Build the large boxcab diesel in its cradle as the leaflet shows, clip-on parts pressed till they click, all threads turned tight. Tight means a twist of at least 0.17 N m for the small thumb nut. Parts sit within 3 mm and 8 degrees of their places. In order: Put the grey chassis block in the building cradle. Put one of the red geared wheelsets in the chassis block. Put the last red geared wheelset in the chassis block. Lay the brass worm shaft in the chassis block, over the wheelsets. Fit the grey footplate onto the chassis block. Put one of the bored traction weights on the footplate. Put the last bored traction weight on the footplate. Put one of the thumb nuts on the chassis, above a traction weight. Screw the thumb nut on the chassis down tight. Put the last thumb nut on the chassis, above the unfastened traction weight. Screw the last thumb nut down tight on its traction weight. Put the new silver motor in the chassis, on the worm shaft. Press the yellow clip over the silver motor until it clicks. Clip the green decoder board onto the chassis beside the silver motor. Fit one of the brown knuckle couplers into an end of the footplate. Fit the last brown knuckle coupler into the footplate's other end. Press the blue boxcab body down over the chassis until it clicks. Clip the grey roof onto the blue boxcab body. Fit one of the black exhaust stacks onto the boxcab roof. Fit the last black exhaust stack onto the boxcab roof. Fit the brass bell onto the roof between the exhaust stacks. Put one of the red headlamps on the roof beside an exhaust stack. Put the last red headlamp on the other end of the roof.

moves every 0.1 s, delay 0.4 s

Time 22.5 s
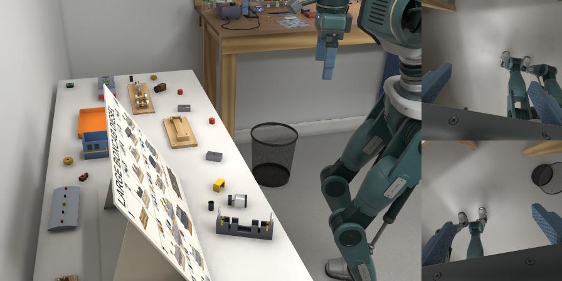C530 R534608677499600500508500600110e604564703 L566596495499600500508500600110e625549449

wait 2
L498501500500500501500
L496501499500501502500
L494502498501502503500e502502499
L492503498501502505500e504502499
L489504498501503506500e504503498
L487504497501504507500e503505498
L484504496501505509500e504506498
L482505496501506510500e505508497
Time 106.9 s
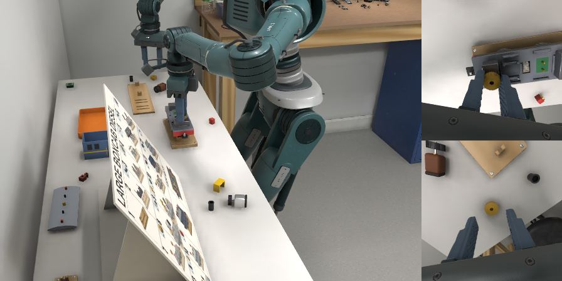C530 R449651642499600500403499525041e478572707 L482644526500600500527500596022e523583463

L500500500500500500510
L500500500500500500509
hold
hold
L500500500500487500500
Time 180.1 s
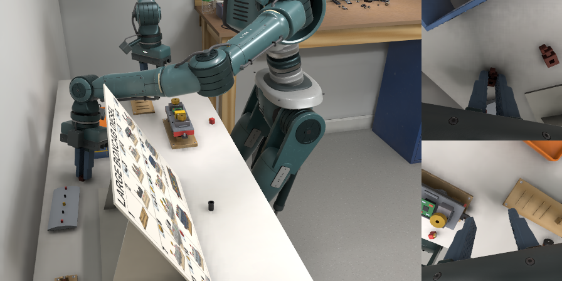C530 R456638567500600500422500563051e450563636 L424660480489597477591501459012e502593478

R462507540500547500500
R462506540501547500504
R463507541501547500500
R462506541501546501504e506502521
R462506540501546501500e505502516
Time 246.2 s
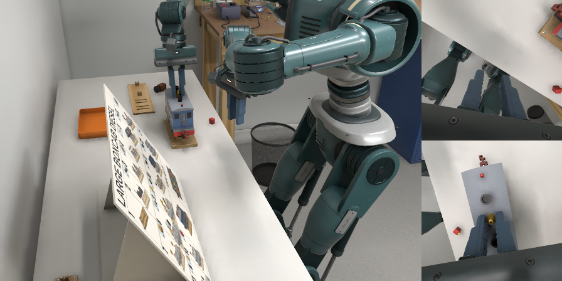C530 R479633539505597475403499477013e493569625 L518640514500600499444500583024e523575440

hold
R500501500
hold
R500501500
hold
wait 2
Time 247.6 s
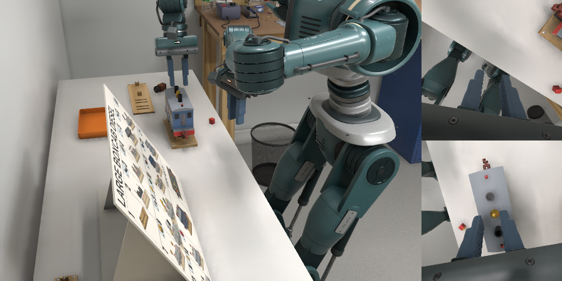C530 R481624540504597475402499479025e494566626 L518640514500600500444500583024e523575440

R517545521513534497500
R509545516510528497500
R505539510506518498500
R502523505503509499500
R500507501
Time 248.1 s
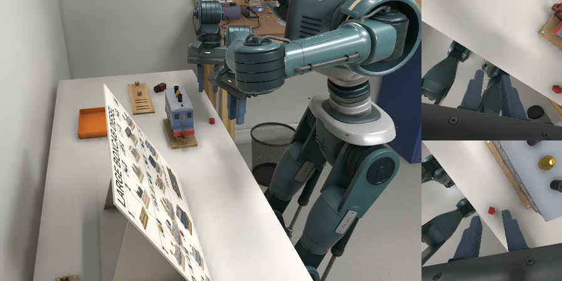C530 R500637551498600491402499522030e496565630 L518640514500600499444500583024e523575440

hold
hold
hold
hold
R500499500
R500498499
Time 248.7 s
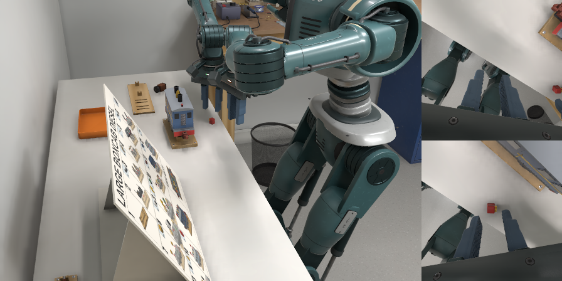C530 R502651555499600499410499544030e493573626 L518640514500600499444500583024e523575440

hold
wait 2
R500500501500482500500
R500500501500464500500e499495497
R500500500500458500500
R500501499500458500500
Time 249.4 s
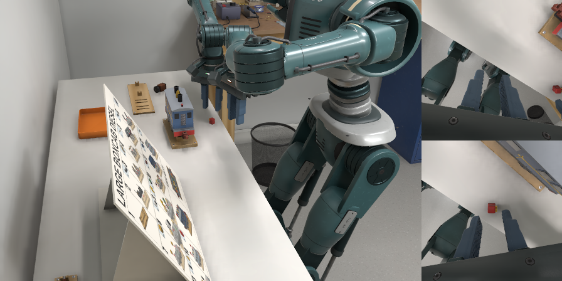C530 R502650554499600499410499544030e493573626 L518640514500600499444500583024e523575440

R500501500501458500500
R500500500501457500500e498492496
R500500500500457500500
R501499500500461500500
R500499501500476500500
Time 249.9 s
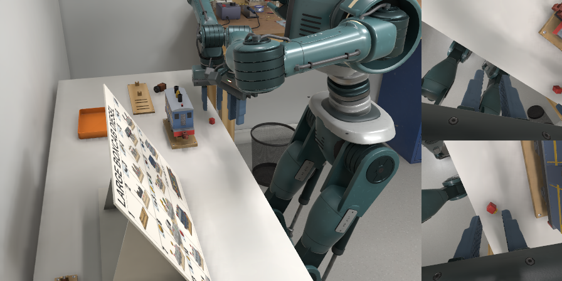C530 R502651554499600500402499478030e493571625 L518640514500600499444500583024e523575440

hold
R500500500500499500500
hold
hold
hold
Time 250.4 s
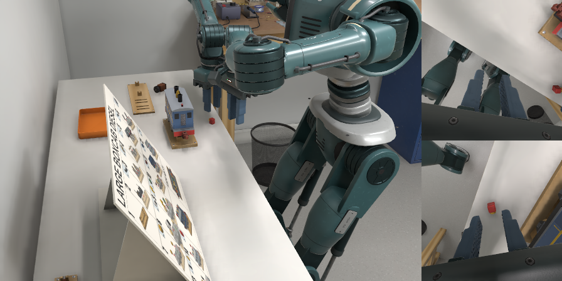C530 R502650555499600500434499425030e492568624 L518639514500600499444500583024e523575440

R500514500
R500527500
R500527500
R500520500e498510494
R500511500e498502497
Re500501500
hold
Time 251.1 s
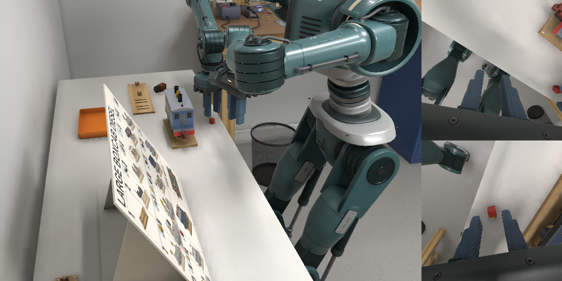C530 R502656554499600500434499425030e492572623 L518640514500600499444500583024e523575440

R500500500500500500470
hold
hold
hold
hold
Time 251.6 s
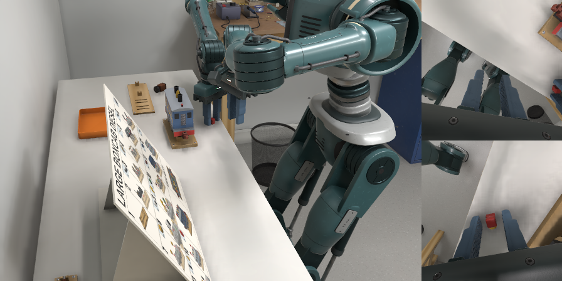C530 R502662554499600500434499425030e491575621 L518639514500600500444500583024e523575440

hold
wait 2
R500487500
R499474500
R497465500500503500500
R493460501500508500500
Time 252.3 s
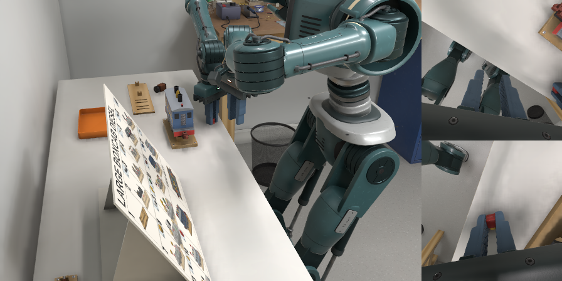C530 R502662554499600500434499425012e491575621 L518640514500600499444500583024e523575440

R484458502500518500500e508476511
R474458503500529500500e508478508
R467458503500535500500e508480508
R467462503500535499500
R480477502500523499500
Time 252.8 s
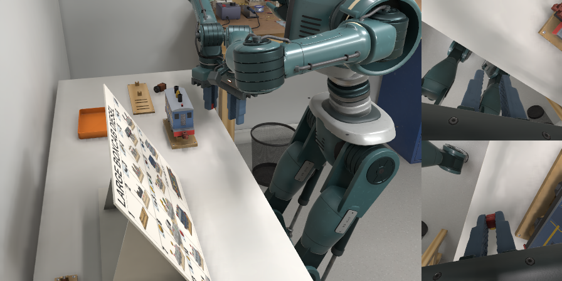C530 R500647555498600500430499429012e493567625 L518640514500600499444500583024e523575440

hold
hold
hold
hold
hold
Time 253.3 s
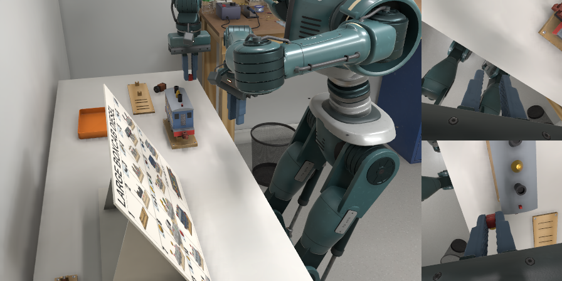C530 R486627556500600500403500477012e497558629 L518640514500600499444500583024e523575440

R500501500
hold
hold
hold
R488503497
R477506494
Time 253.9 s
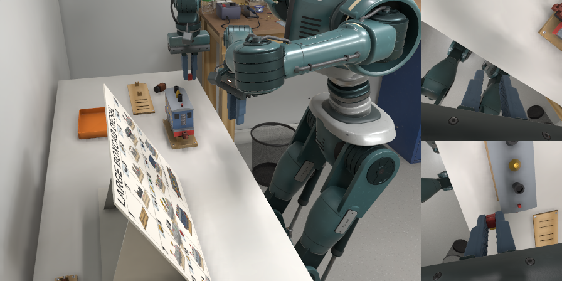C530 R486627556499600500403499477012e497558629 L518640514500600499444500583024e523575440

R475509494
R479509495500500501500
R488508498
R496507499
R500506500
R500506500
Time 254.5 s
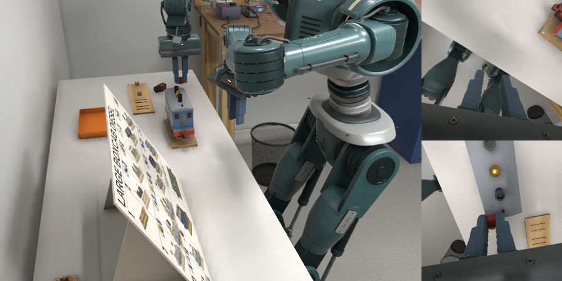C530 R478630554500600500403500477012e495559626 L518640514500600499444500583024e523575440

hold
hold
hold
R500502500500500500513
hold
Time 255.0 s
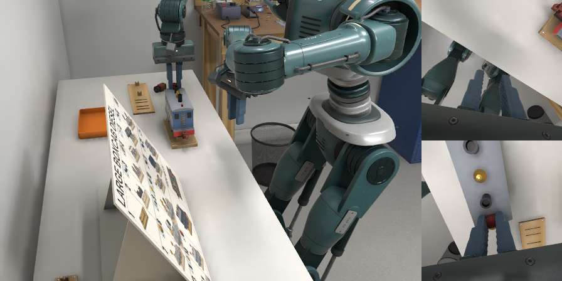C530 R475633554499600500403499477012e493561625 L518639514500600499444500583024e523575440

hold
hold
hold
R500500500
hold
hold
